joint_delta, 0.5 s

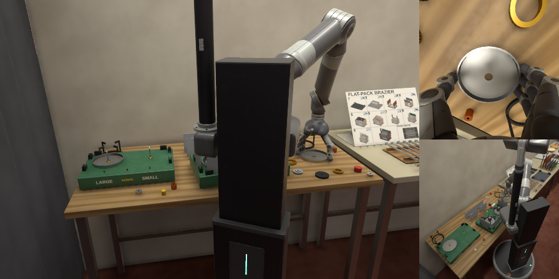R joints 36 58 25 100 -52 37 -62, 581 -147 25, 0 0 -100, 37 93 0, 135, tips 0 -81 176, 30 71 178, 0 78 178, -30 71 178. Torso joints 907. Base. Camera -921 -193 656, 87 35 -36, 36 -93 -3

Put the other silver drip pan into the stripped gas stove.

R506480509509507514489484t500517502i500488501m500491501r500487501 B500500500
